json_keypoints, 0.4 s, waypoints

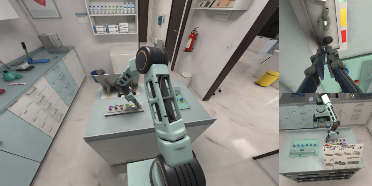R 540 57 936, 4 -41 -91, 100 6 2, 7. Base. Camera 2 122 1572, 72 -11 -68, -16 -99 0
{"arm": {"points": [534.4, 106.4, 1045.3, 526.2, 56.0, 935.8, 553.0, 57.5, 936.4]}, "base": [0.0, 0.0, 0.000]}

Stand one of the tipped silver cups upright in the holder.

{"arm": {"points": [538.7, 71.5, 1058.6, 532.2, 53.6, 939.7, 552.2, 54.3, 940.2]}, "base": [-0.1, 0.0, 0.000]}
